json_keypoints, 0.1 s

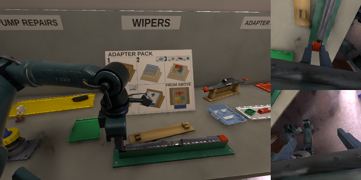R 285 -304 260, 0 0 -100, 0 -100 0, 110. L 310 180 71, 0 1 -100, -86 -51 -1, 19. Base. Head 24 29. Camera 112 37 383, 80 36 -49, 41 -91 0
{"right": {"points": [285.2, -303.8, 379.8, 285.4, -238.8, 259.9, 285.2, -368.8, 259.8]}, "left": {"points": [309.8, 179.0, 191.2, 293.2, 170.0, 71.1, 327.1, 189.9, 71.3]}, "base": [0.0, 0.0, 0.000], "head": [0.420, 0.508]}

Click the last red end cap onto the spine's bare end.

{"right": {"points": [285.2, -303.7, 379.9, 285.3, -238.7, 259.9, 285.1, -368.7, 259.9]}, "left": {"points": [305.9, 171.3, 181.8, 293.6, 164.4, 61.7, 318.8, 179.2, 61.9]}, "base": [-0.1, 0.2, 0.000]}
